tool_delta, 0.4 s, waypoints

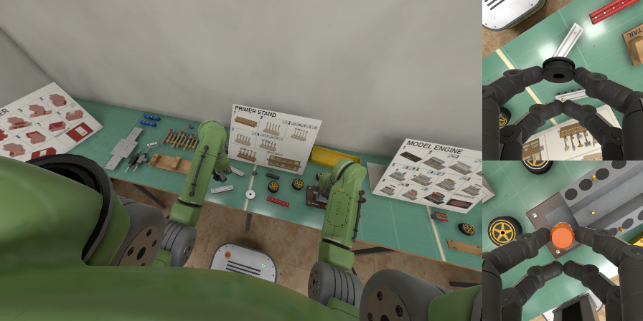R 362 716 283, 16 97 17, 72 1 -70, 20, tips 18 -18 146, 18 18 147, -18 8 143, -18 -8 143. L -88 654 338, -1 100 0, -70 -1 71, 26, tips 18 17 146, 18 -25 146, -18 -6 144, -18 7 144. Base. Camera 845, 0 85 52, 100 0 0

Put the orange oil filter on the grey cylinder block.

R502500495500474500509t500494500i500504500m500513503r500487503 L500500500500500500484t500491497i500514496m500506497r500494497 B500500500
